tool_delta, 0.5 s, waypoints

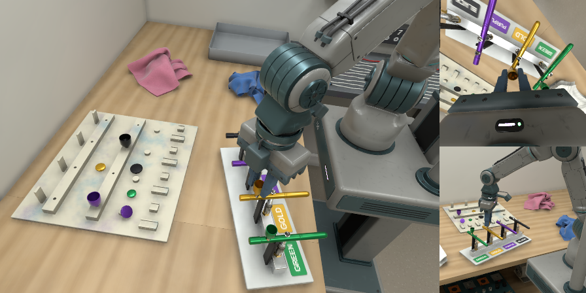R 112 404 320, 0 100 1, 64 1 -77, 22. Base. Camera 1341, 7 70 71, 100 -9 0

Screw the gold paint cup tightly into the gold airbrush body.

R500500500500500511488 B500500500
